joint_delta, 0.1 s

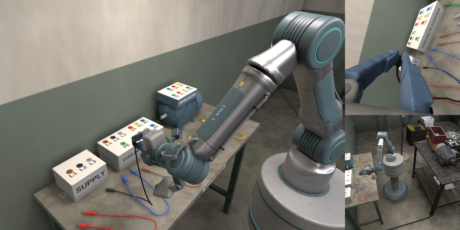R joints -81 29 111 -84 67 36, 338 508 271, 93 3 -36, -35 -20 -92, 11. Torso joints 179. Base. Camera -196 765 731, 70 -50 -52, -56 -83 4

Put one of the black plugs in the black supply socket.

R499474465592521549489 B500500500
